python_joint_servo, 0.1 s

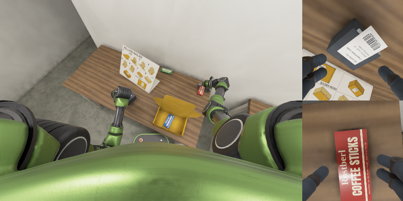R joints 37 31 46 44 -76 64, 608 -513 42, 23 -11 -97, -45 -89 -1, 71, tips 0 -45 146, 12 44 147, -12 43 146. L joints -11 -11 123 -42 -96 -83, 458 224 180, 37 -4 -93, 4 100 -2, 77, tips 0 48 145, 12 -47 146, -12 -46 147. Torso joints 708. Base. Head 0 66. Camera 92 -1 910, 41 0 -91, 0 -100 0
right.servo_j([0.639, 0.548, 0.805, 0.762, -1.331, 1.123])
right.gripper.move(0.071)
right.move_thumb(0.000, -0.045, 0.146)
right.move_index(0.012, 0.044, 0.147)
right.move_middle(-0.012, 0.043, 0.146)
left.servo_j([-0.200, -0.195, 2.153, -0.731, -1.674, -1.455])
left.gripper.move(0.077)
left.move_thumb(0.000, 0.048, 0.145)
left.move_index(0.012, -0.047, 0.146)
left.move_middle(-0.012, -0.046, 0.147)
torso.move(0.708)
base.move(0.000, 0.000, 0.000)
head.move(0.001, 1.152)

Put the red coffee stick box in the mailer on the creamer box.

right.servo_j([0.640, 0.561, 0.720, 0.779, -1.274, 1.065])
right.gripper.move(0.064)
right.move_thumb(0.000, -0.040, 0.146)
right.move_index(0.012, 0.039, 0.147)
right.move_middle(-0.012, 0.039, 0.146)
left.servo_j([-0.199, -0.193, 2.151, -0.731, -1.673, -1.455])
left.move_index(0.012, -0.046, 0.146)
left.move_middle(-0.012, -0.047, 0.147)
